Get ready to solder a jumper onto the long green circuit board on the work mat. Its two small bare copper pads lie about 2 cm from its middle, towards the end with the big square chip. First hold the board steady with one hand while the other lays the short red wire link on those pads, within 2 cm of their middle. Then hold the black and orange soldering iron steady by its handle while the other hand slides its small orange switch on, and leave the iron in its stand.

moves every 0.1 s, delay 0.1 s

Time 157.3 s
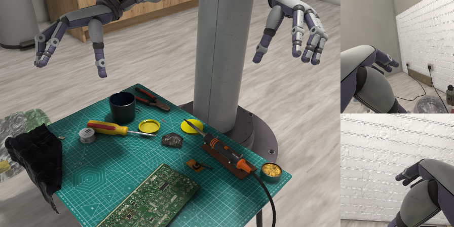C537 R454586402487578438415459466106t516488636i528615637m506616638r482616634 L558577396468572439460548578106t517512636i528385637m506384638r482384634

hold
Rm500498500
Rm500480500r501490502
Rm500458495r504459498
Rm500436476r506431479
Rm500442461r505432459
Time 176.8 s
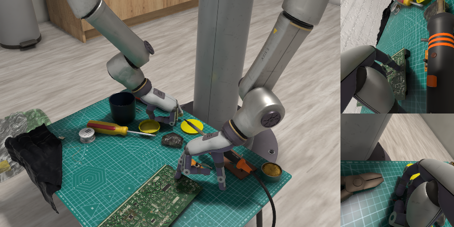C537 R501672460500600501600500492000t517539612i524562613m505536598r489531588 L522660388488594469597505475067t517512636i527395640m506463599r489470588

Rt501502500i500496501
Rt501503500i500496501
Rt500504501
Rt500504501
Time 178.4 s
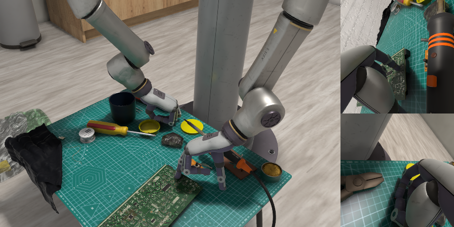C537 R501672460500600501600500492000t517543612i523555612m505534593r489529583 L522660388488594469597505475067t517512636i527395640m505463599r489470588

Rm500498495r500499495
Rm500499495r500499495
Rm500499495r500499495
Rm500499495r500500495
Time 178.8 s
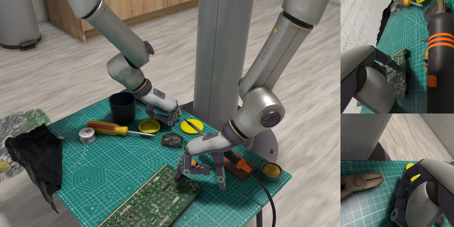C537 R501672460500600501600500492000t517543612i523555612m506532586r489528576 L522660388488594469597505475067t517512636i527395640m505463599r489470588

hold
Rm500500497r500501497
hold
Rm500501498
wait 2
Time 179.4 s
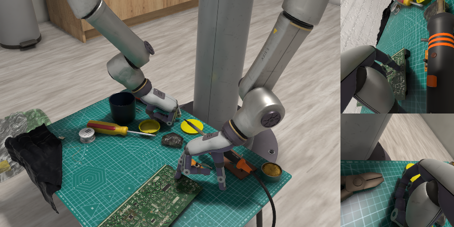C537 R501672460500600501600500492000t517543612i523555612m505532579r489528570 L522660388488594469597505475067t517512636i527395640m505463599r489470588

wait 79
R499499499
R499495499
R500491500m500500499
R500487500t501505498
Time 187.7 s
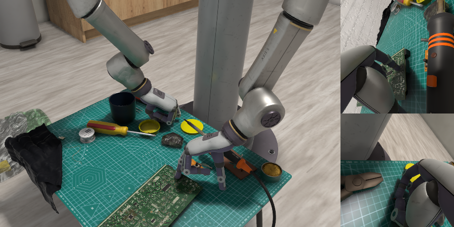C537 R501671460500600500600500492000t517544612i523555613m505532579r489528570 L522660388488594469597505475067t517512636i527395640m506463599r489470588

R500481499
R499476496500501500500t501504498
R499469490498502500500t501502499i500498499m500500503r500500501
R498466481495503500500m500501505r500501503
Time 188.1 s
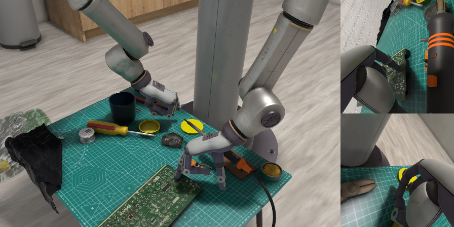C537 R501663459500600500600500492000t517544612i523555613m506532579r489528570 L522660388488594469597505475067t517512636i527395640m505463599r489470588

R495479474491506499500m500501506r500501504
R493493469488508499500r500500504
R492500465486510499500t501503499i500497498m500500501r500500501
R491501462485511499500t501504498m500500499r500500499
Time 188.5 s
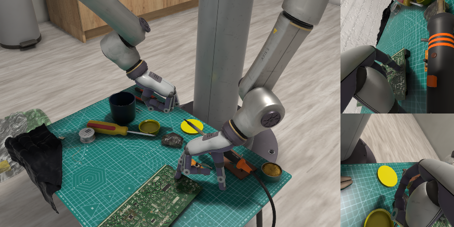C537 R498654448500599488599498484000t517544612i523555614m505533584r489529574 L522660388488594469597505475067t517512636i527395640m506463599r489470588

R491502462486511498500i500496497m500500497r500500497
R490502459486511498500m500500496r500500497
R490502456487512498500m500499496
R490501453489513498500r500499498
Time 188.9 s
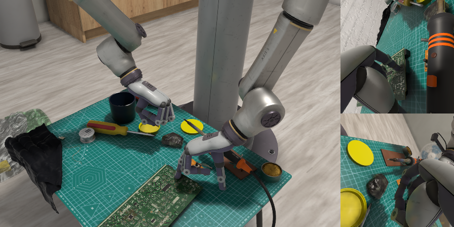C537 R494654430498595468595492468000t517544612i523555613m505533582r489529572 L522660388488594469597505475067t517512636i527395640m505463599r489470588

R491501451492514498500
R493501451495514498500m500500499
R494501449498513498500
R496501449501513498500
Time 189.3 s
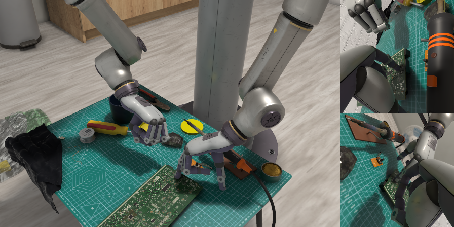C537 R490655409493591458586484451000t517544612i523555613m506532579r489528570 L522660388488594469597505475067t517512636i527395640m505463599r489470588

R499500449504513498500t501502499i500498499m500500502r500501501
R500500447506514499500m500500504r500501503
R502500448508514499500t501503499m500501505r500501504
R504501448509513500500i500497498m500501503r500500502
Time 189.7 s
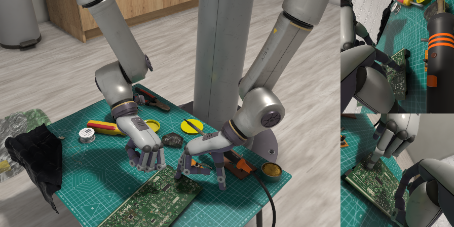C537 R488655386488593465574485435000t517544612i523555614m506532581r489528571 L522660388488594469597505475067t517512636i527395640m505463599r489470588

R505507457507510500500t501504498m500501500
R505515470505507500500i500496497m500500498r500500498
R502518482m500499497
R499517492m500499497r500500498
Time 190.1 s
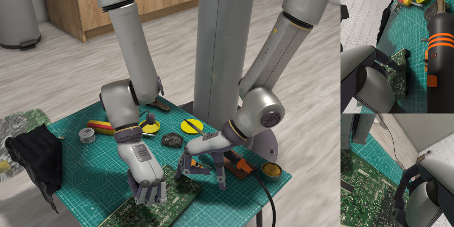C537 R490659368484596478563492423000t517544612i523555614m506533583r489528573 L522660388488594469597505475067t517512636i527395640m506463599r489470588

R499515498m500500497
R499512499m500500498r500499499
R499508500
R500506500
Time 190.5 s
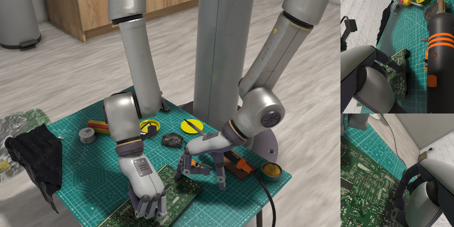C537 R490665366484596478563493422000t517544612i523555614m505532579r489528571 L522660388488594469597505475067t517512636i527395640m505463599r489470588

R500503500
hold
Rt501502499i500498499m500500501r500501500
Rm500500504r500501502
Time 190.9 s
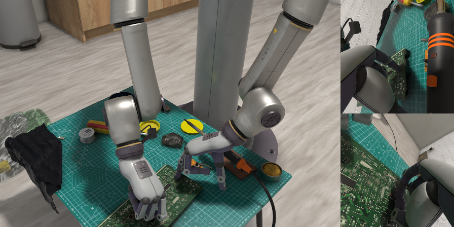C537 R490667366484596478563493422000t517544612i523555614m506532579r489528571 L522660388488594469597505475067t517512636i527395640m505463599r489470588

Rm500500505r500501504
Ri500498498m500501505r500500504
Rm500501504r500500503
Rr500500502
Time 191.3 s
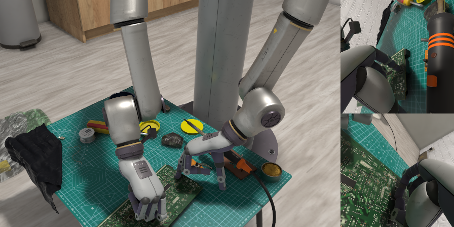C537 R490667366484596478563493422000t517544612i523555614m505532584r489529574 L522660388488594469597505475067t517512636i527395640m506463599r489470588

hold
Rr500500501
hold
hold
Rm500500501
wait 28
R500501500
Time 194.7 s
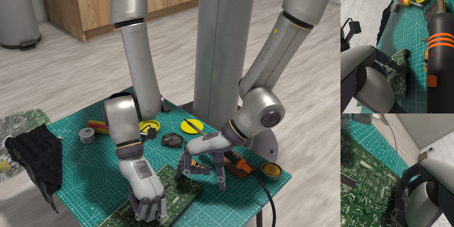C537 R490667366484596478563493422000t517544612i523555613m505533587r489529576 L522660388488594469597505475067t517512636i527395640m506463599r489470588

R500502500
R500503500
hold
R500500500 L500500500500500500500
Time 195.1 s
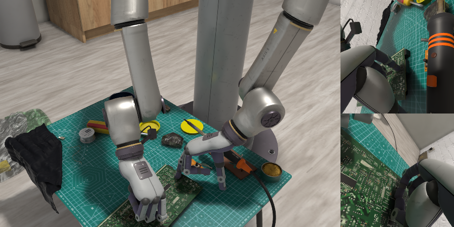C537 R490667365484596478563492422000t517544612i523555613m505533587r489529576 L522660388488594469597505475067t517512636i527395640m505463599r489470588

hold
Li500504501
Li500497500
Li501495499
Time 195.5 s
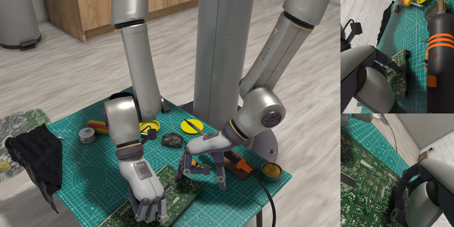C537 R490667365484596478563493422000t517544612i523555613m505533587r489529576 L522660388487594470597505475065t517512636i527400640m505463599r489470588

Li501494498
Li501495498
Li501494499
Li501493499
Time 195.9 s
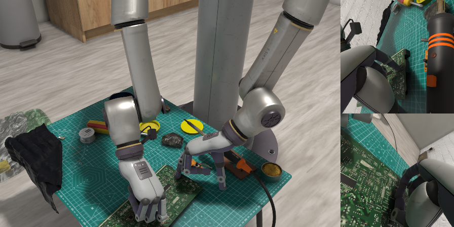C537 R490667365484596478563493422000t517544612i523555613m505533587r489529576 L522660388488594470597505475067t517512636i528394639m506463599r489470588

Li501494499
L500501500
L500502500
hold
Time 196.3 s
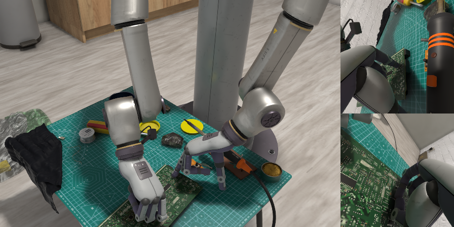C537 R490667365484596478563493422000t517544612i523555613m506533587r489529576 L522661388488594469597505475071t517512636i528386638m505463599r489470588

hold
hold
Rt500502499i500498499r500500501
Rt500501500i500501500m500501506r500501506
Rt500498501i500503501m500502509r500501509
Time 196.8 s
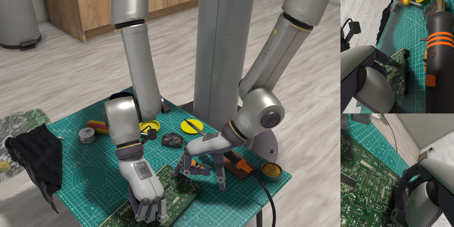C537 R490667365484596478563493422000t517544612i523555613m506533587r489529576 L522661388488594469597505475071t517512636i528386638m506463599r489470588

Rt500493501i501509501m500503509r500502509
Rt499492501i501510501m500502506 Li500499500
Rt500495500i501510501r500501503
Rm500501502
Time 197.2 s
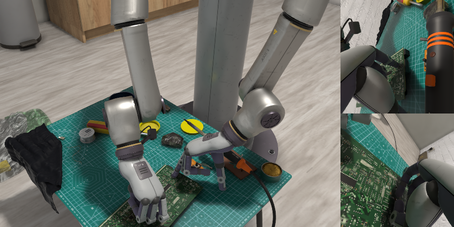C537 R490667365484596478563493422000t517538613i524562614m506535597r489530586 L522661388488594469597505475071t517512636i528386638m505463599r489470588

Ri501504501r500500501
Rr500500501
R500497500
R500493500
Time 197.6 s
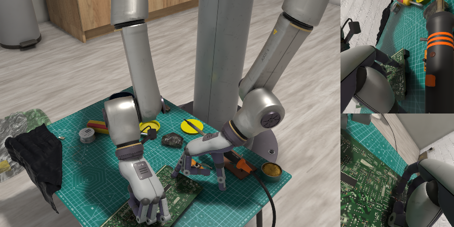C537 R490667365484596478563492422000t517537613i525568614m505536598r489530588 L522661388488594469597505475072t517512636i528385637m506463599r489470588

R500486500i500499500
R501479503i500497500
R501473507
R501471514
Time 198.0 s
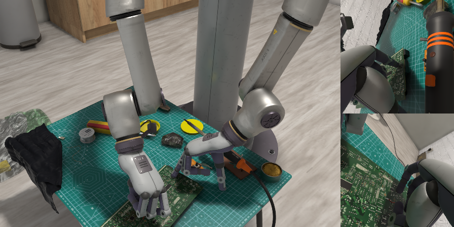C537 R490661366484596477563492422000t517536613i525568614m505536599r489530588 L522661388488594469597505475072t517512636i528385637m505463599r489470588

R500476513
R500489506
hold
hold
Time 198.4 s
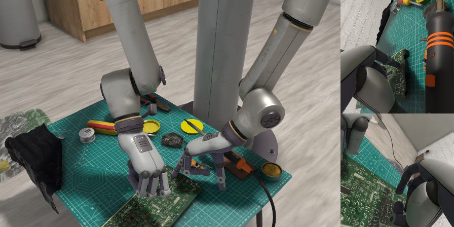C537 R490652371484596478563493422000t517537613i524566615m506536599r489530588 L522661388488594469597505475072t517512636i528385637m505463599r489470588

hold
Rt506502502i500505504m500501502
Rt529514504i502525514m500511520r500504510
Rt547532496i505556513m500562543r498533540
Rt547549482i507576494m500607527r493589542
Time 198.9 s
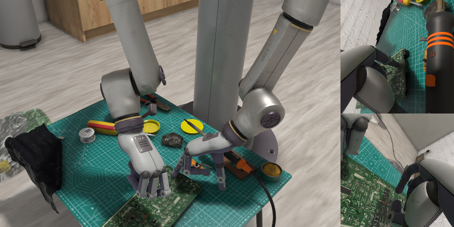C537 R490652371484596478563493422000t527540616i525573621m505539604r489531590 L522661388488594469597505475072t517512636i528385637m506463599r489470588

Rt525556470i506562482m500615490r490616510
Rt498549470i504537478
Rt488530480i501512490m500521487
Rt494510492i500499501m500501500r499511491
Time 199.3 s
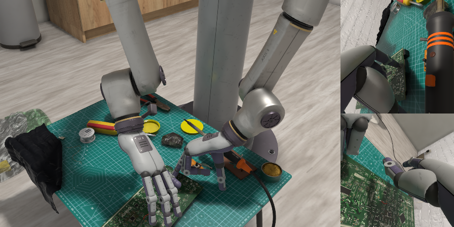C537 R490652371484596478563493422039t574601590i533652613m506660620r480643622 L522661388488594469597505475072t517512636i528385637m506463599r489470588

Rt497493505i497472523m500477517r500497503
Rt493476514i493436532m500424520r505452522
Rt480461514i491412522m500390493r509400506
Rt467452502i493427506m500406467r509392471
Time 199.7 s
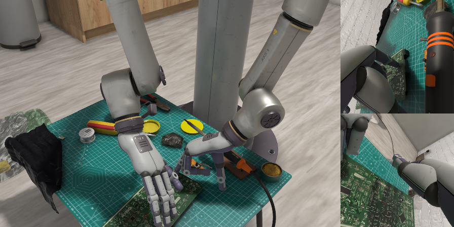C537 R490652371484596478563493422011t562603590i530627632m506634637r480641624 L522661388488594469597505475072t517512636i528385637m506463599r489470588

Rt470460495m500449461r505430459
Rt480475494i499484496m500483478
Rt489489496i500498499m500494490r500494490
Rt491497496r500497491
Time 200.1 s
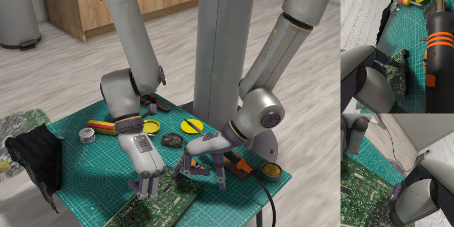C537 R490652371484596478563493422000t533552594i522551637m506539603r489534597 L522661388488594469597505475072t517512636i528385637m506463599r489470588

R499503498t496498497 L500501500
R498506496500499499500t498499497 L500502500
R496510495499499498500 L500502500
R494513493498499498500 Li500501500
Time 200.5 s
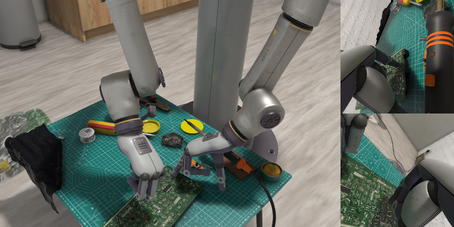C537 R490653370484596478563492423000t524549589i522552637m506536599r489531588 L522661388488594469597505475072t517512636i528385637m506463599r489470588

R495515494499499498500
R496513495499499499500
R498510497
R499508499
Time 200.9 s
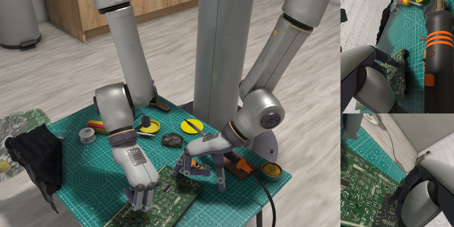C537 R488659367487596476564490424000t524549588i522552637m505536598r489531588 L522661388487594470597505475072t517512636i528385637m506463599r489470588

R500506500 Li500502501
R500504500
R500503500i500504502
Ri500504502
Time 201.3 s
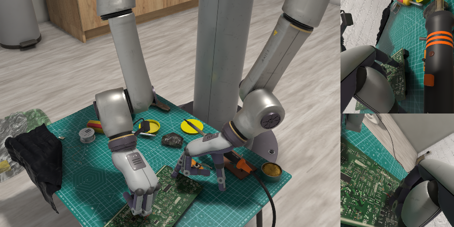C537 R488662366487596475564489424000t524549588i522551636m506536598r489531588 L522661388487594470597505475072t517512636i528385637m505463599r489470588

Ri500503501
Ri500499500
hold
R501503501i500501500 L500502500
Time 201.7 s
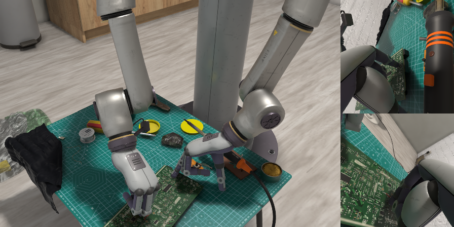C537 R488662366487596475564489424000t524549588i522551637m505536598r489531588 L522661388487594470597505475072t517512636i528386637m506463599r489470588

R502502500
R504501500
R506501500 L500502500
R506501500
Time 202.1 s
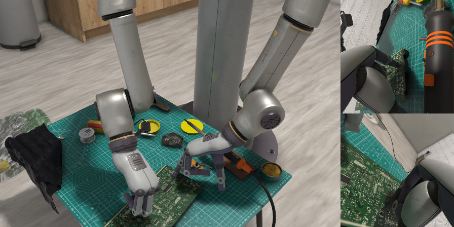C537 R488662366487596475564489424000t524549588i522550636m505536598r489531588 L522661388487594470597505475072t517512636i528386637m506463599r489470588

R505501500i500503501
R504501500
hold
R501499501i500503501
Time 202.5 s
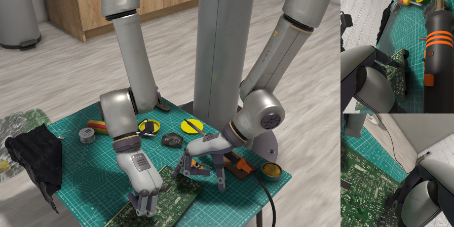C537 R490662366487596476564489424000t524549588i522551637m505536598r489531588 L522661388487594470597505475072t517512636i528386637m506463599r489470588

R500497501i500504501
R499490501i500502501
R500483502i500499500
R501480504
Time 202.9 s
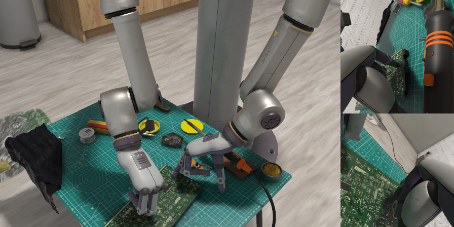C537 R490660366487596476564489424000t524549588i523554638m506536598r489531588 L522661388487594470597505475072t517512636i528386637m506463599r489470588

R501481506
R501487505
R501494503
R500499501
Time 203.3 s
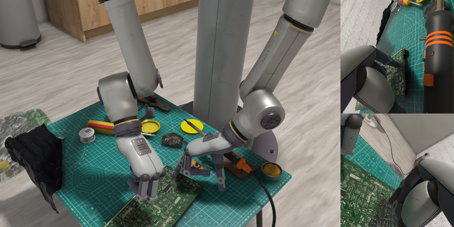C537 R491652368487596475564489424000t524549588i522552637m506536598r489531588 L522661388487594470597505475072t517512636i528386637m505463599r489470588

Li500502500
Lt500497501i500502501
R500498502500500499500 L501497500t500490501i499506501
R500493505 L502488500t500485501i499512501
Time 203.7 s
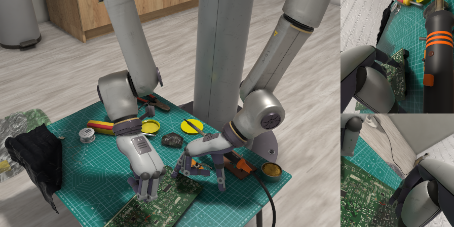C537 R491652369487596476564489424000t524549588i522552637m505536598r489531588 L522661388487594470597506475071t517512636i528385637m506463599r489470588

R500487509 L505478500t500487500i499513500
R501482513 L512470501t500490500i499511500
R503479517500500499500 L521465503t500489500i499511500
R507478520500501498500 L529463505t500486500i499512500
